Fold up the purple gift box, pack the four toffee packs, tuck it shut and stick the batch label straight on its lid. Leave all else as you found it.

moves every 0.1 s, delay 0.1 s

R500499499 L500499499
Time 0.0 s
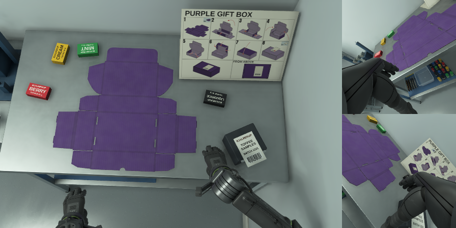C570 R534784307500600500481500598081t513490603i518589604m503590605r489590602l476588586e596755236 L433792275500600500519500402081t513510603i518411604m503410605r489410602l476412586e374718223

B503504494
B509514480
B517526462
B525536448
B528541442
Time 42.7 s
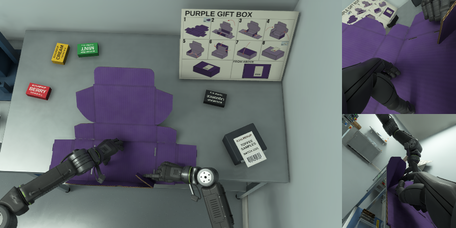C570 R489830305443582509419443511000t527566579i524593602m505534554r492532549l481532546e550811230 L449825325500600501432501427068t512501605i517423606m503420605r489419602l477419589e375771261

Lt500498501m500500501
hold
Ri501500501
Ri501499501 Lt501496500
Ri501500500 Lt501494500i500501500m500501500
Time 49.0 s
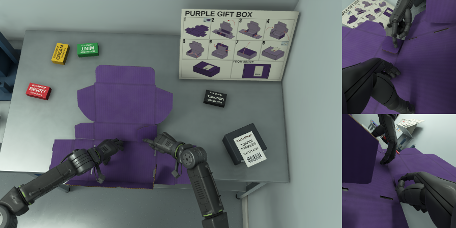C570 R490827335472594520422466553000t527566579i524592602m505534554r492532549l481532546e541799245 L449825325501600501432501427068t512502605i517423606m503420605r489419602l477419589e375771261

hold
R507493492500501500500i499500501
R516485485500502500500
R526480483500504500500
R532479486500505500500
R537482494499506500500
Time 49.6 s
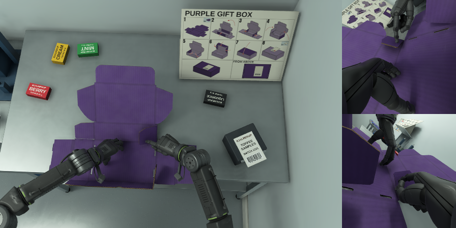C570 R495822331472594521424465555000t527566579i523592603m505534554r492532549l481532546e548798241 L449825325501600501432501427068t512502605i517423606m503420605r489419602l477419589e375771261

R538481502499506500500i501501499
R532470505
R524455506500503500500e509476504
R517443504e508470507
R513440504
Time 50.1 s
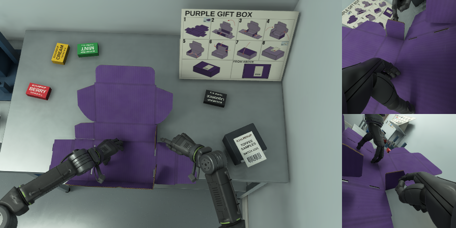C570 R507811331474594522427466560000t527566579i524592602m505534554r492532549l481532546e553791240 L449825325501600501432501427068t512502605i517423606m503420605r489419602l477419589e375771261

R508454502
hold
R501488501
hold
hold
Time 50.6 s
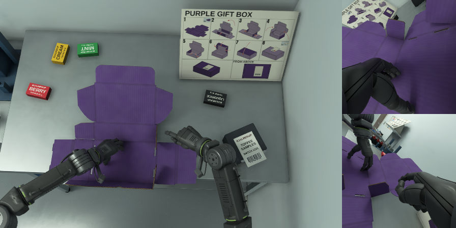C570 R510797332474594522428466560000t527566579i524592602m505534554r492532549l481532546e554785242 L449825325501600501432501427068t512502605i517423606m503420605r489419602l477419589e375771261

R499500500
hold
Rt500494507i499499501m500499504
Rt498477520i497499502m500500519r500497509l501498504
Rt492448526i495497502m499522544r499506536l501498522
Rt488436518i494497502m499550546r498534552l498517542
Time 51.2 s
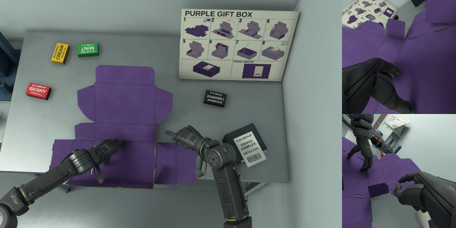C570 R510797332474594522428466560005t526545598i522592603m504534575r492528562l483529552e554785242 L449825325501600501432501427068t512502605i517423606m503420605r489419602l477419589e375771261

Rt488449507m499549531r497558542l494550538
Rt492469498m500533509r498550518l494556518
Rt496485497m500517500r501526501l498536500
Rt498493498r500512498l500513495
Rl500507496
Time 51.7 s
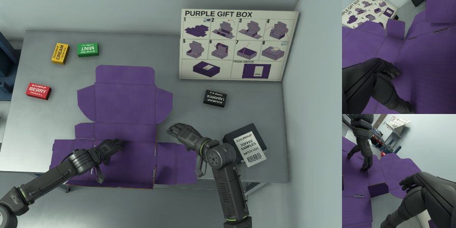C570 R510797332474594522428466560081t513491604i517589604m504588606r490586603l477582589e554785242 L449825325501600501432501427068t512502605i517423606m503420605r489419602l477419589e375771261

R491496496498501498500t499507501i500492502m500496500r500498499l500499500 L498502499t501493501i500504500m500503501r500509500l500507502
R474487486494503494500t500504501i500492501m500496500r500496499l500500501 L498485499t501480501i500511500m500507500
R458477475491506490500t500505501i500493501m500496500l500499501 L498466499t502467498i500518499m500511500e498482501
R447470467489507488500t500503500m500496500r500496500 L499448499t502465495i500518498m500511499
R441470464488508487500t500504501m500499500l500497501e490465515 L495439495t502470489i500516496m500513498r500502500l499499499
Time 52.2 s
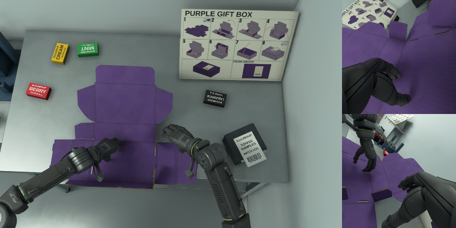C570 R500792327482597515428477566074t513496605i517581606m504584605r489584602l476584588e554781243 L449818325500600500432500427026t514473604i517439605m503430605r489428602l478429593e375767261

R438478469488509488500t500512501i500495501m500498500e482461520 L488441491501501499500t499517500i500492500m500501500r500503500l499502500
R452488480491507491500t500501500i500499500l500498501e483468517 L487456492t498528503i500486501m500496501r500501500l499498499
R470495489t500508501i500496501m500497500 L490475495501501499500t498528505
Rt500495499i500503499m500498500
Rt500503500i500499500
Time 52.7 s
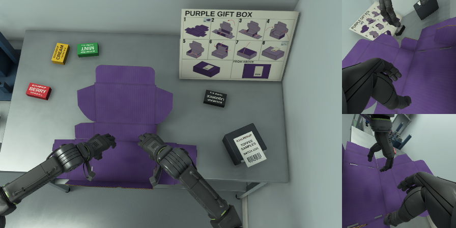C570 R484787319495600506432492573063t513504606i517578606m504581605r489581602l476582589e550771248 L445803323501600501431502428048t512490604i517430605m503430605r489429602l477431593e370761259

Rt500508500i500497500m500498500
Rt500496499i500502500m499500500
hold
R497499498500501499500m500501500 L498497498
R492499497499501498500e495493504 L496494498
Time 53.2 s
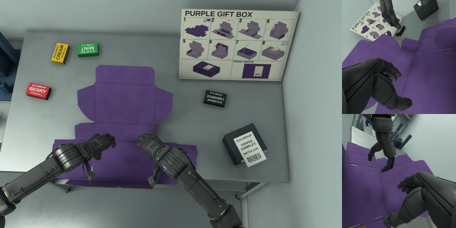C570 R484786318495600505432492573068t512499605i517580606m503580605r489581602l477581589e549771248 L445802323501600501431502428050t512492605i517430605m503430605r489429602l477430593e370760259

R479507498497503497500e488489508 L483492492502501498500
R464520502496506497500 L465492483504502496500
R457534505496507497500 L448494474506503494500
R459545505497507497500 L438498469506503493500
R471551503498505498500 L434500467506504492500e437512450
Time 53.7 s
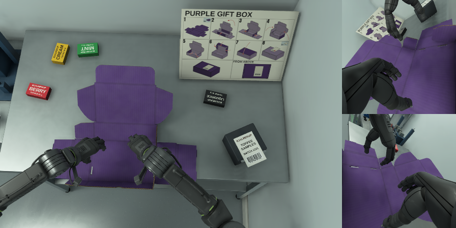C570 R472795319499600501437499578070t512498604i517581606m503580605r489581602l477581589e542770252 L432800317506600507430509430050t512492605i517430605m503430605r489429602l477430593e355762250

R484553501 L434501466506504493500e441512445
R494553500 L434501466507504493500e446510439
R498554499 L434502466507504493500
R500552499 L446502472505503494500
R500549499 L465501482
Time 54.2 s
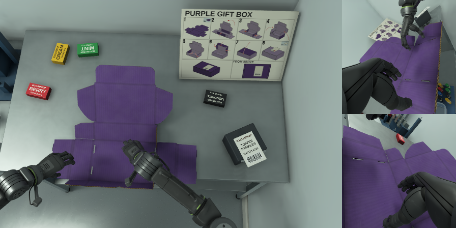C570 R468816320500600500439500579070t512498604i517581606m503580605r489581602l477581589e539779253 L408800305517597516428523435050t512492605i517430605m503430605r489429602l477430593e335766227

R501541499
R502532499 L495500496
R502521499
hold
R501510498499500499500
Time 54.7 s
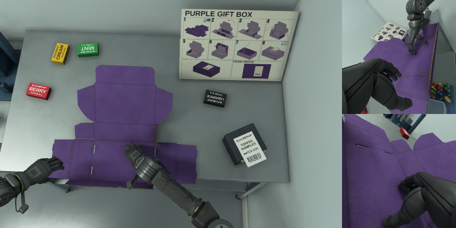C570 R468825320499600501439499579070t512499604i517581606m503581605r489581602l477581589e539785252 L403800303518597516428524436050t512492605i517430605m503430605r489429602l477430593e332767223

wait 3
Ri500500499
Rt502499500
Ri501500499
Rm501501502 L501500501
Rt502500501i500500501
Ri500500501 L501500501
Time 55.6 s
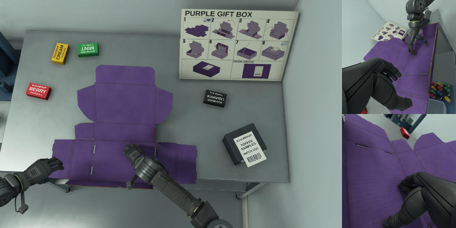C570 R468825320500600501439499579070t512498605i518581605m503580605r489581602l477581589e538785252 L403801303518597516428524435050t512492605i517430605m503430605r489429602l477430593e332767224

L501500501
Rt502499500
hold
Rt501505501i500498501m500499501
Rt501509501i500495501m500497501 Lt501500500i500499500
Lt516492501i501490499m500495501r500499500
Rt501509501 Lt538473494i503472494m500480501r500491500l499495498
Rm501497500 Lt545453480i504460484m500459494r499476498l495483493
Lt529441465i504466482m501455486r497460488l492476488
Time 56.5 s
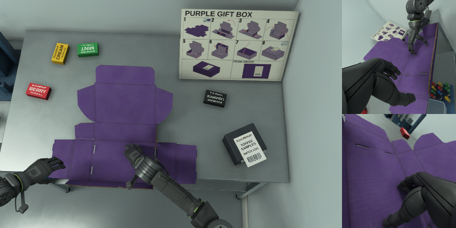C570 R468825320500600501439499579068t512499605i518579606m503580605r489581602l477581589e538785252 L403801303518597516428524435052t539478604i519411602m503417607r489424602l477429593e333767224

Lt499443462i503478483m501468484r497464485l490471481
Lt487463473l493481485
Lt490485489i501494495m500495495l496488488
Lt495499502i501501502m500508506r500501500l499496495
Lt496508510i501512511m500546516r501527513l500507505
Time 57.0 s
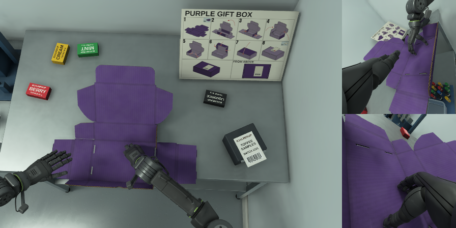C570 R468825320500600500439499579068t512499605i518579606m503580605r489581602l477581589e538785252 L403801303518597516428524436024t551415562i523380582m504377591r486383588l467400575e333767224

Lt489513515i502516514m500582495r504570504l506541514
Lt481516513i501519513m501576460r505580469l512566493
Lt482511507i501513508m504543449r504554449l512559464
Lt488507502i500510505m502510469r502518461l511528459
Lt495503500i500507503m499501491
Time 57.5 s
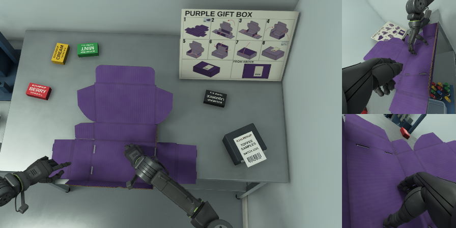C570 R468825320500600500439499579068t512499605i518579606m503580605r489581602l477581589e538785252 L403801303518597516428524435000t530431579i525402600m505466561r491469559l480469561e333767224

Lt499503501m500500495r500499495l501499493
L499503497501501499500r500499496l500499496
L492517483503503497500t500501500
L483533469505506494500
L478545459506508492500
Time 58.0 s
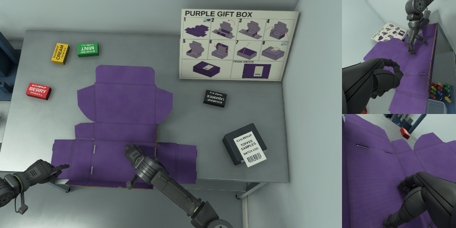C570 R468825320500600500439499579068t512499605i518579606m503580605r489581602l477581589e538785252 L402803301520596517427527437000t528434579i524408602m505467553r492468550l481469546e330769219

L479550458507508491500
L490551467
L501548479503503496500
L510540494
L514529506
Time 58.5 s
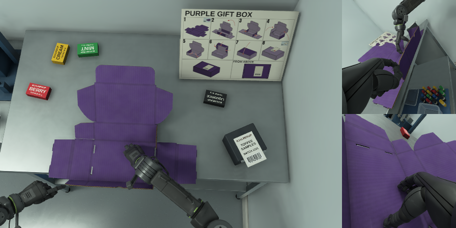C570 R468825320500600500439500579068t511499605i518580606m503580605r489581602l477581589e538785252 L398822288530593522425538446000t528434579i524408602m505467553r492468549l481469546e327773208

L511512519500502500500
L508500529500504500500
L508493535501507499500
L511492537502511497500e516512534
L517494536504514494500e519515536
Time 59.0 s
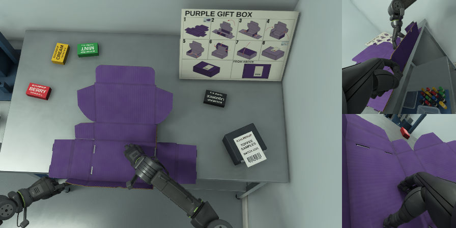C570 R468825320500600500439500579068t511499605i518580606m503580604r489581602l477581589e538785252 L401825297532592521422538450000t528434579i525409602m505467553r492468549l481469546e331777219

L522497534504516492500i499498500
L527500531505517491500i499498499
L531503527504517491500i499497499
L535506521504518491500e534531534
L537508515503518491500e537535531
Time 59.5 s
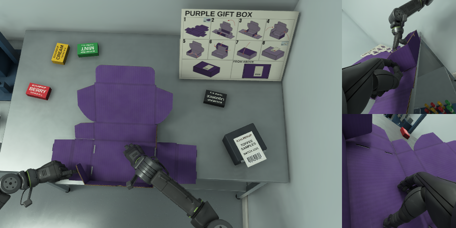C570 R468825320500600500439500579068t511499605i518580606m503580605r489581602l477581589e538785252 L411825309546587516418549470000t528434579i524408602m505467553r492468549l481469546e341785233

L538511507502519492500i500498499e538534527
L537512499502519493500e535527524
L534514489501517496500
Rt501508501i500497500m500498501 L529513482501513498500i501500500
L519509484
